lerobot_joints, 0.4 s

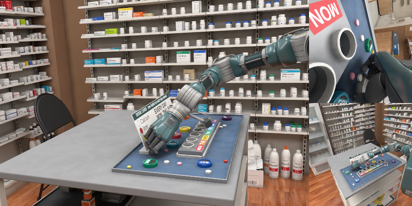R joints 67 45 -86 100 38 -40 -5, 628 -98 4, 54 -26 -80, 42 91 -1, 15, tips 17 26 106, 17 68 107, 7 44 74, -10 40 66, -22 39 59. Torso joints 704. Base. Camera 701 883 379, -9 -97 -21, -99 10 -5
{"j1.pos": 67.3, "j2.pos": 45.3, "j3.pos": -85.7, "j4.pos": 99.6, "j5.pos": 38.3, "j6.pos": -40.5, "j7.pos": -5.1, "grip.pos": 15, "thumb_x.pos": 17.0, "thumb_y.pos": 26.1, "thumb_z.pos": 106.3, "index_x.pos": 17.3, "index_y.pos": 67.8, "index_z.pos": 106.9, "middle_x.pos": 6.6, "middle_y.pos": 43.7, "middle_z.pos": 73.8, "ring_x.pos": -9.5, "ring_y.pos": 39.7, "ring_z.pos": 66.3, "little_x.pos": -21.6, "little_y.pos": 39.3, "little_z.pos": 59.3, "t1.pos": 704.3, "forward.pos": 0.0, "left.pos": 0.0, "turn_left.pos": 0.0}

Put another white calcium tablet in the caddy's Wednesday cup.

{"j1.pos": 67.3, "j2.pos": 45.2, "j3.pos": -85.8, "j4.pos": 99.3, "j5.pos": 38.3, "j6.pos": -40.4, "j7.pos": -5.2, "grip.pos": 8, "thumb_x.pos": 17.0, "thumb_y.pos": 31.1, "thumb_z.pos": 106.3, "index_x.pos": 17.3, "index_y.pos": 63.8, "index_z.pos": 107.9, "middle_x.pos": 6.6, "middle_y.pos": 43.7, "middle_z.pos": 73.3, "ring_x.pos": -9.6, "ring_y.pos": 39.8, "ring_z.pos": 65.9, "little_x.pos": -21.5, "little_y.pos": 39.3, "little_z.pos": 59.4, "t1.pos": 704.1, "forward.pos": 0.0, "left.pos": 0.0, "turn_left.pos": 0.0}
